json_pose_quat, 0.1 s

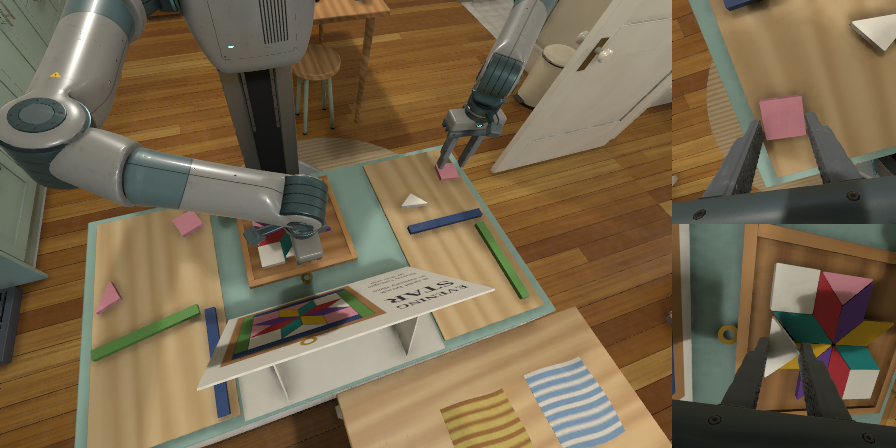R 583 -26 56, -23 0 -97, -97 1 23, 35. L 458 434 54, 0 0 -100, -16 -99 0, 50. Base. Camera 903 -82 701, -47 20 -86, 31 95 5
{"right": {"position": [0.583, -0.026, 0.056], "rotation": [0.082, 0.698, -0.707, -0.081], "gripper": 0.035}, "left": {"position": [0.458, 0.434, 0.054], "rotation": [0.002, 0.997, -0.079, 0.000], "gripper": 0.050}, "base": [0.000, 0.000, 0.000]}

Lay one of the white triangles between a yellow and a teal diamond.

{"right": {"position": [0.583, -0.026, 0.055], "rotation": [0.080, 0.698, -0.707, -0.082], "gripper": 0.025}, "left": {"position": [0.457, 0.435, 0.053], "rotation": [-0.001, 0.997, -0.081, 0.002]}}
